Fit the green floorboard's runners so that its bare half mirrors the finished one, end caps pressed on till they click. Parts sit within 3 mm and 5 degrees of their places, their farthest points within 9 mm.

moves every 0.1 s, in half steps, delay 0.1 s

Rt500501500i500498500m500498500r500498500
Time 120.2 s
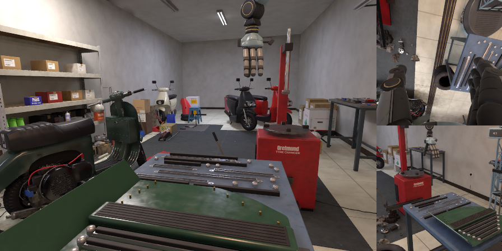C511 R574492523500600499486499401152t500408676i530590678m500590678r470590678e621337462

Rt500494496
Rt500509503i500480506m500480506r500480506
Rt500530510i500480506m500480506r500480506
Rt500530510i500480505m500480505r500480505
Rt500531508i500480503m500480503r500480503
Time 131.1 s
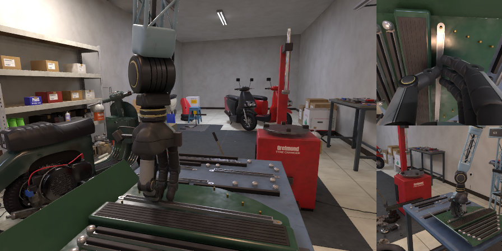C511 R479567371500600500528500596000t500493673i530510676m500515678r470511677e505388348

R502516501
R502516501
R500510500
hold
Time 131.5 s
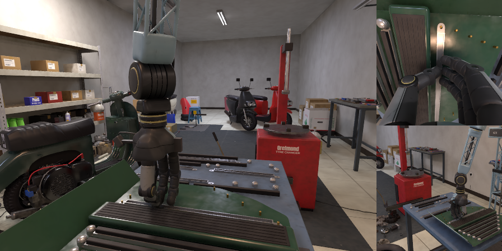C511 R479571371500600499528500596000t500493673i530511677m500515678r470511677e505391348

R500502500
hold
hold
Rt500490504i500507500r500507500
Rt500485506i500506499r500506499
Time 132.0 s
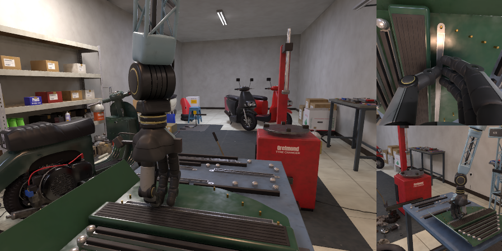C511 R479571371500600499528500596000t500493673i530511677m500515678r470511677e505391348

Rt500480507
Rt500477507i500504500r500504500
Rt500477506i500500501r500500501
Rr500499501
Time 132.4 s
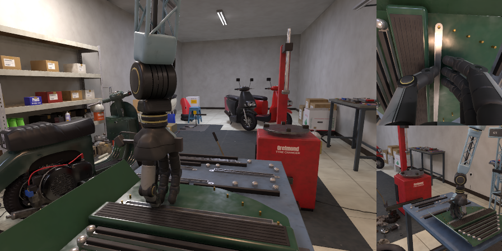C511 R479570372500600500528500596005t500487676i530516676m500515678r470517676e505391349

R497506489500500500500t500483505i500498501r500498501
Rt500487504
Rt500490503i500499500r500499500
Rt500493502
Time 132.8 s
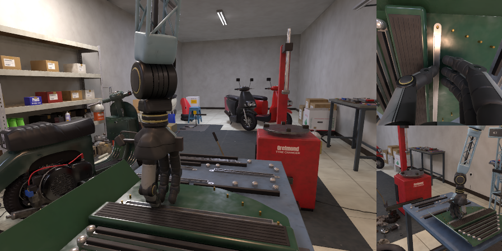C511 R479570373500600500528500596006t500485676i530515677m500515678r470516677e505391350

Rt500496501
Rt500497501
Rt500497502
R498498495
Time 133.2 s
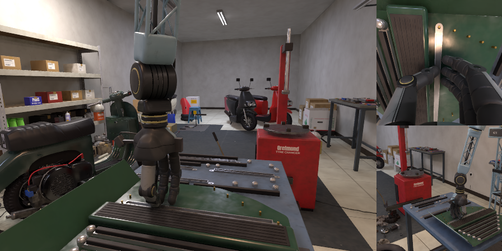C511 R479571372500600500528500596003t500489674i530515677m500515678r470515677e505391349

R500490500t500494503
R502480508t500492504
R502468513t500492503
R504466531t500497501
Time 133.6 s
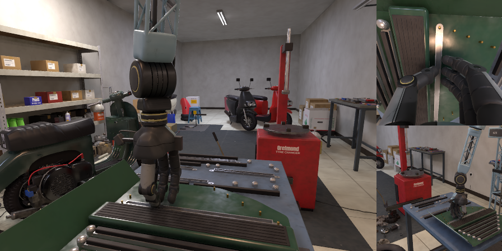C511 R479569372500600500528500596006t500486677i530515677m500515678r470515677e505389350

R506472557t500502499i500500501r500499501
R510482584t500504498
R513490604t500504498
R514498614t500503499
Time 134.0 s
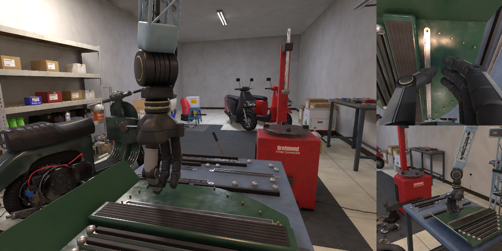C511 R480563382500600500528500596008t500484677i530515677m500515678r470515678e505384357

R512500618
R513500616
R511500615
R513500616e511516565
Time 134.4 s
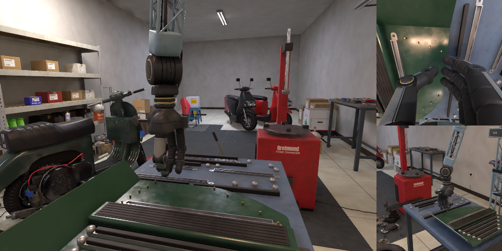C511 R482563405500600500528500596005t500487676i530515678m500515678r470514678e507385374

R511500615e513516561
R513498616
R511500615
R513500616502498501500
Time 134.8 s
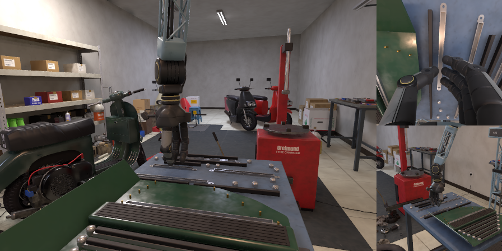C511 R485563428500600499528501596005t500487676i530515678m500515678r470514678e509388388

R512500613
R514498614
R513500616
R512508613
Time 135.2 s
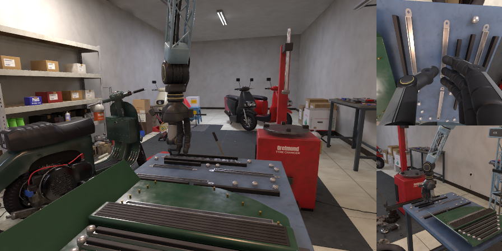C511 R487563451500600500527500596005t500487676i530515678m500515678r470514678e514393401

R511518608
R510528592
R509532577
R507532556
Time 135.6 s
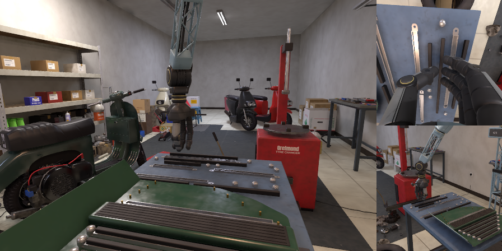C511 R490566472500600499527500596005t500487676i530515678m500515678r470514678e519402413

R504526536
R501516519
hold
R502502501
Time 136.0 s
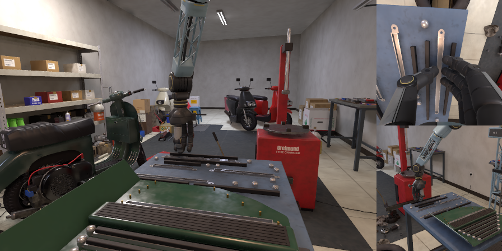C511 R490571481500600500527500596005t500487676i530515678m500515678r470514678e522411418

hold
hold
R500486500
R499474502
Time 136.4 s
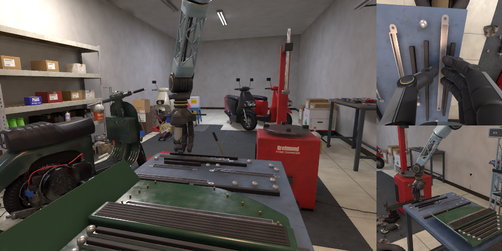C511 R491572481500600500527500596005t500487676i530515678m500515678r470514678e522411418

R494466506e491480491
R491474509e493492492
R486496513e499514497
R485518515e505536507
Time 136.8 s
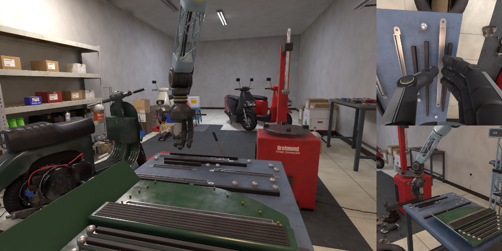C511 R490566482499600500527500596005t500487676i530515678m500515678r470514678e521407417

R492532511
R492528507
hold
hold
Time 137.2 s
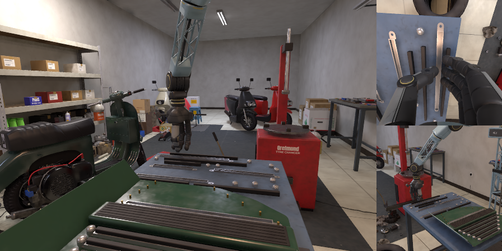C511 R488571485500600500527500596005t500487676i530515678m500515678r470514678e523414418

R502500501
hold
hold
R500488500
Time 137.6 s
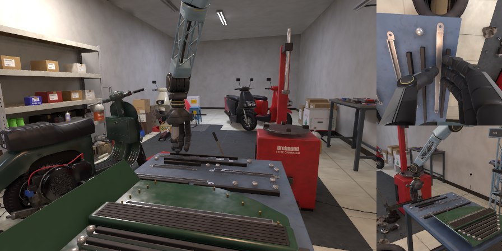C511 R487572485500600500527500596005t500487676i530515678m500515678r470514678e523415418

R500478500
R496468500
R493472501
R490494502
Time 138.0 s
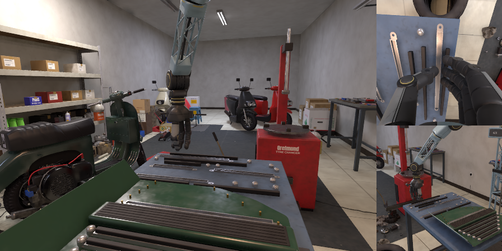C511 R487568485499600500527500596005t500487676i530515678m500515678r470514678e522411418

R489518503
R492530502
R495526502
R498516499
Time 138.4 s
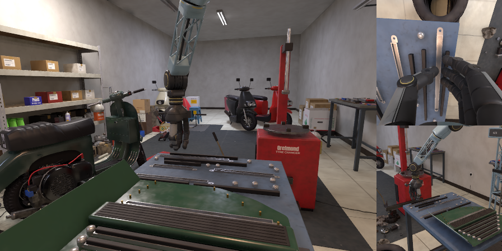C511 R485570485500600500527500596005t500487676i530515678m500515678r470514678e523414418

R500506500500500500500
hold
hold
R500500500
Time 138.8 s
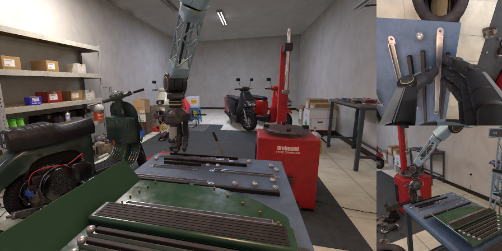C511 R485572485500600500527500596005t500487676i530515678m500515678r470514678e523417418

R501500498504500497500
R503500499511500497500
R505500496523500494500
R507502495535500489500
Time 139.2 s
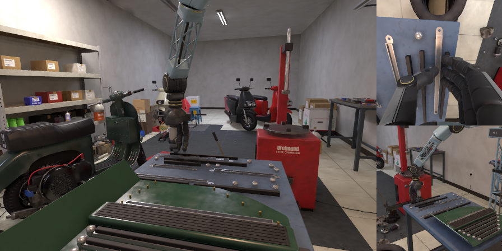C511 R485572486501600504527495596005t500487676i530515678m500515678r470514678e522417416

R509502491543500487500
R509504491546500486500
R509502496542498489500
R508504498534498491500
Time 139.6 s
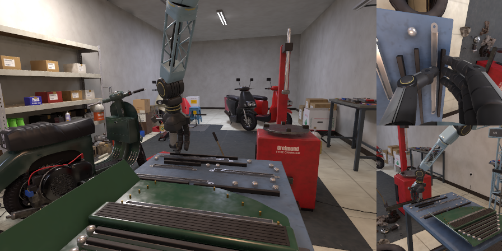C511 R487572485509594531526467591005t500487676i530515678m500515678r470514678e513419396

R505506498524500493500
R501514498514500496500
R501518498
R502518501503500499500
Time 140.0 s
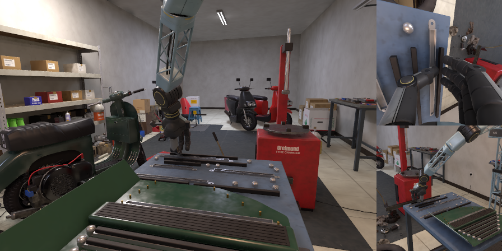C511 R488574485513589544524454585005t500487676i530515678m500515678r470514678e511430380

R500514500
hold
hold
Rt500496501
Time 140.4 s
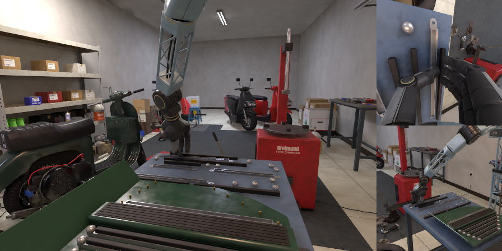C511 R488575485513588545524453585002t500489675i530515678m500515678r470514678e511433379

Rt500494502
Rt500493502
R498502495t500491503
R498504490t500490503
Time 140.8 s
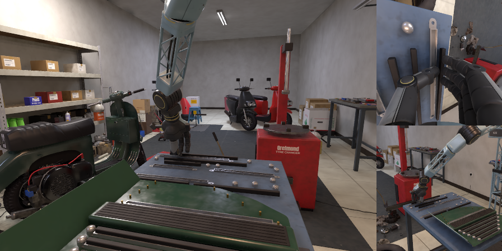C511 R488575485513588545524453585003t500488675i530515678m500515678r470514678e511433379

R497504485t500490504
R497504485
R498500487t500491504
R498496490t500492504
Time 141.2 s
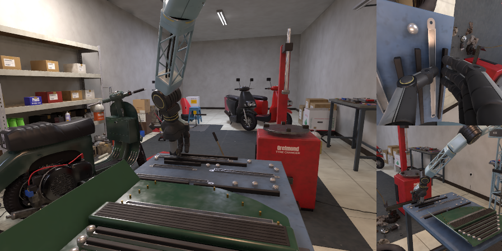C511 R487575483513588545524453585005t500486676i530515678m500515678r470514678e511432377

R499490493497500501500t500494503
R500486496495500502500t500499501
R499486502486498504500t500504498
R497492505477498506500t500506497e507446581
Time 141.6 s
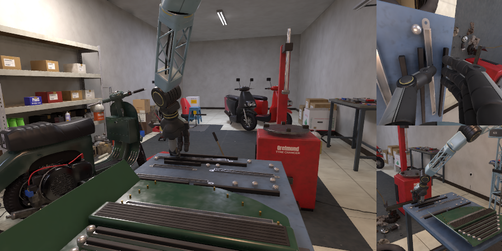C511 R487573482512589543524455586010t500481679i530515678m500515678r470514678e510429377

R494496508461496509500e521444611
R490498506453494511500e532456623
R490496506453494511500e541468624
R490496506459494510500e545482608
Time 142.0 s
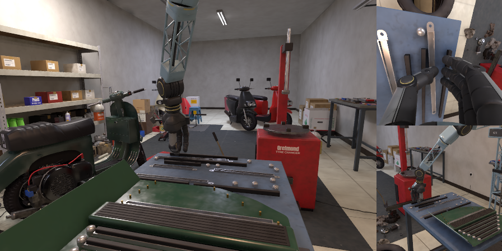C511 R486573482505598520523479595005t500486676i530515678m500515678r470514678e513419395

R493496505468496508500e539492584
R496498503478498507500e527500555
hold
R498500499495500502500
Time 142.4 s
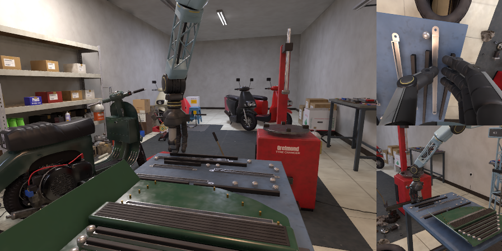C511 R484572482501600501521499598005t500487676i530515678m500515678r470514678e520418412

hold
R500500500
hold
R506500497
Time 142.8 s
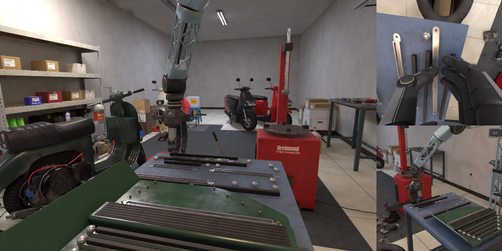C511 R484572482500600500521500598005t500487676i530515678m500515678r470514678e521418413

R517500493
R535502489500498500500
R554504483
R563504479
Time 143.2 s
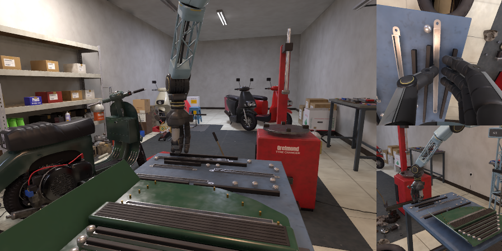C511 R489573481500600500521500598005t500487676i530515678m500515678r470514678e520415414

R561506478
R546506486
R530514491
R512518495
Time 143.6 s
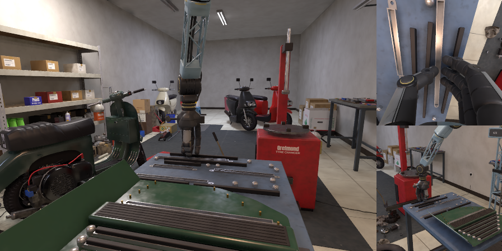C511 R500574477500600500520500598005t500487676i530515678m500515678r470514678e521409416

R504522497
R500516500500498500500
hold
hold
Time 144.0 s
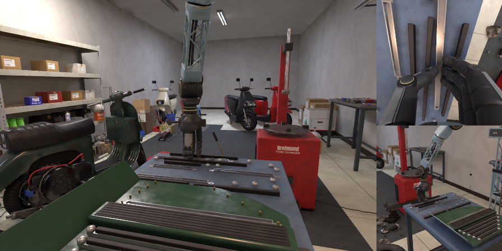C511 R500577477500600500520500598004t500487676i530515678m500515678r470514678e522411417

R502504501
R502502501
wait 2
Ri500487495r500488495
Rt500514492i500486494r500486494
Rt500521488i500486494r500486494
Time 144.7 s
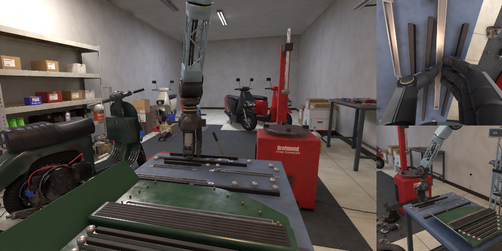C511 R500577477500600500519500598004t500487676i530513677m500515678r470513677e522411417

Ri500487493r500487493
hold
Ri500486493r500486493
hold
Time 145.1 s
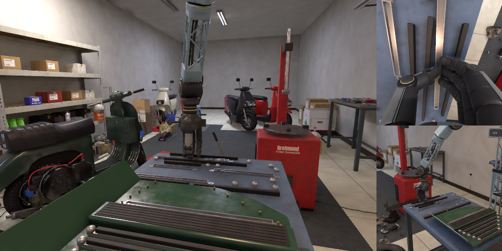C511 R500577477500600500519500598001t500490674i530509675m500515678r470508676e522411417

hold
hold
R502492501
R500478500
R500456496
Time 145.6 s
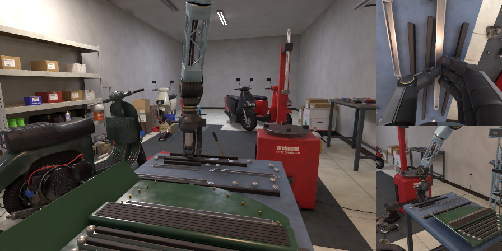C511 R500576477500600500520500598001t500490674i530508675m500515678r470508676e522411417

R499442486e483442484
R498440470
R498452449
R498472422500502500500
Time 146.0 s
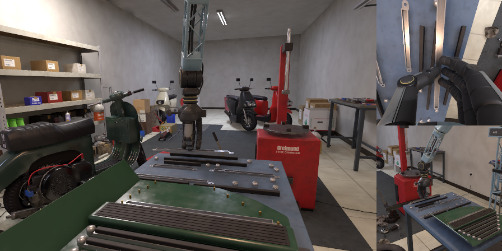C511 R500566473500600500520500598001t500490674i530508675m500515678r470508676e520400415

R499486400
R499496386498502499500
R498498384499504497500
R498500381e478472443
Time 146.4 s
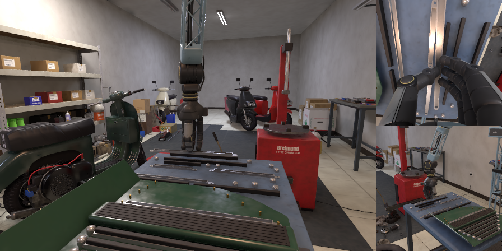C511 R500563453499600500521500598001t500490674i530508675m500515678r470508676e517390408

R497498383e481476447
R499500382498502499500e486474454
R498498384e487478457
R498500384498504499500e487482457
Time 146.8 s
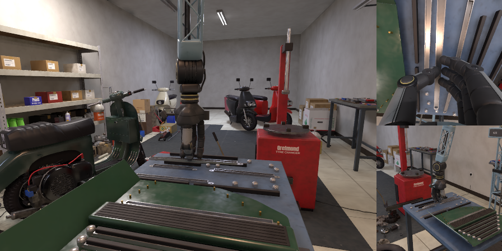C511 R500563430500600500523500597001t500490674i530508675m500515678r470508676e513384398

R498500381e489482460
R498500381500504500500e490486463
R498500384e492486464
R499500386498502499500e492488464
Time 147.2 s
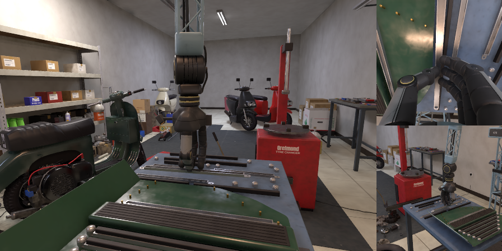C511 R499563406500600501525499597001t500490674i530508675m500515678r470508676e511380390

R499500391498502499500e493494467
R497500403e494500469
R498504422e496502478
R500508445498502499500e497508489
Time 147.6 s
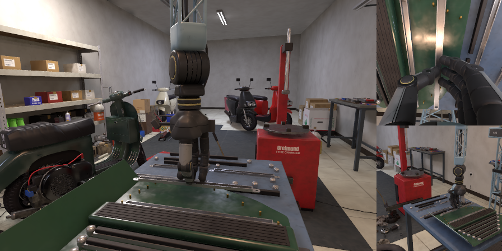C511 R499563385500600500526500597001t500490674i530508675m500515678r470508676e510379384

R500508462498502499500e498510499
R501506469e498506499
Re498506499
Re500502500
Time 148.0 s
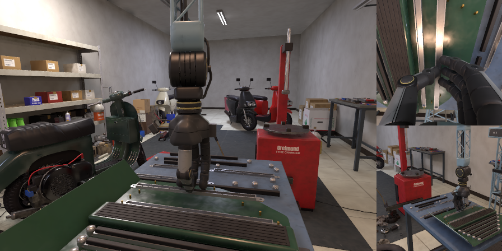C511 R499564379500600500527500596001t500490674i530508675m500515678r470508676e509380382

Re501500503
Re501500503
Re500500500
hold
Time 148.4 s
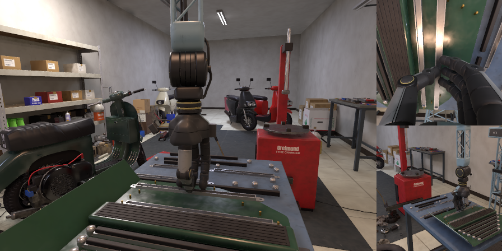C511 R499564379500600500527500596001t500490674i530508675m500515678r470508676e509380382

hold
R498500487
R494504477
R493506474
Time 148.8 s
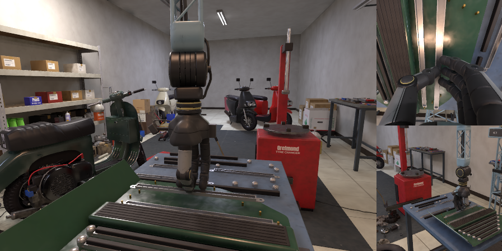C511 R499565378500600499527501596001t500490674i530508675m500515678r470508676e509380382

R495510484502500501500
R497512494
R499514502
R498512499
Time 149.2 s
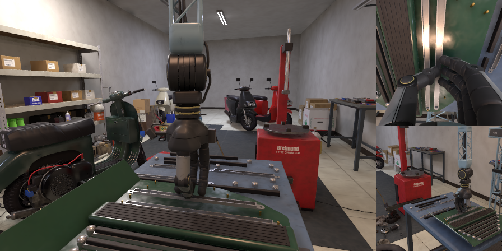C511 R498567375500600500527500596001t500490674i530508675m500515678r470508676e508382381

R499514497
R500516500
R503516504
R502510501
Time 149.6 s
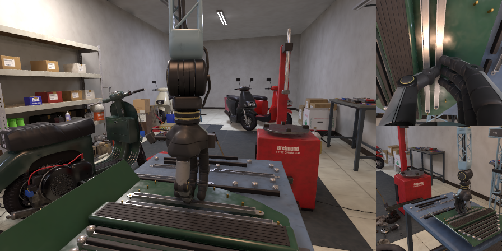C511 R498570375500600500527500596001t500490674i530508675m500515678r470508676e508385382

hold
hold
Rt500493503i500508502r500508502
Rt500488505i500510502r500510502
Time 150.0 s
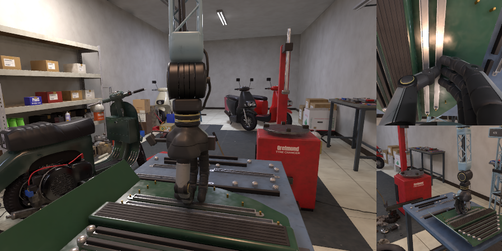C511 R498571375500600500527500596001t500490674i530508675m500515678r470508676e508386383

Rt500483506
Rt500482506
Rt500486503i500500501r500500501
R498502499t500497501i500498500r500498500
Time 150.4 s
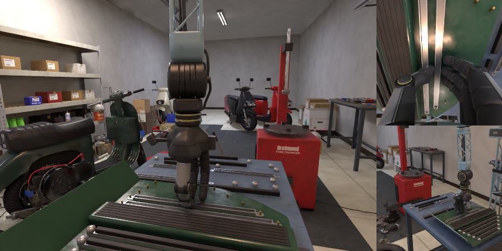C511 R498570375500600500527500596013t500479678i530518677m500515678r470518677e509386383

Rt500504498i500497500r500497500
Rt500511496i500498499r500498499
Rt500516493
Rt500513495
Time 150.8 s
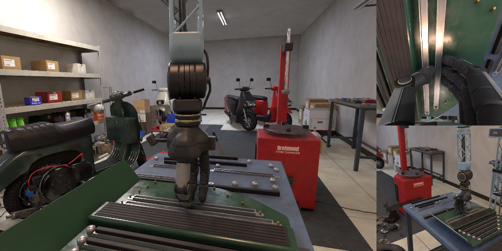C511 R498571375500600500527500596009t500483676i530515677m500515678r470515677e508387383

Rt500510496
Rt500501500
Rt500496502
R501494503t500490505
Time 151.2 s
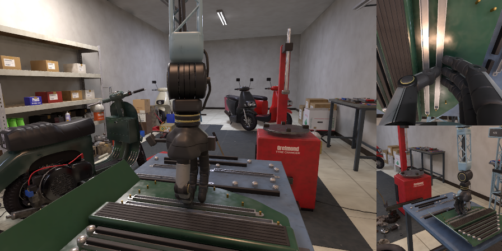C511 R498571374500600500527500596000t500491673i530515677m500515678r470515677e508387383

R502486501t500486506
R498476504
R493470512t500498500i500500501r500500501
R483470532t500504498
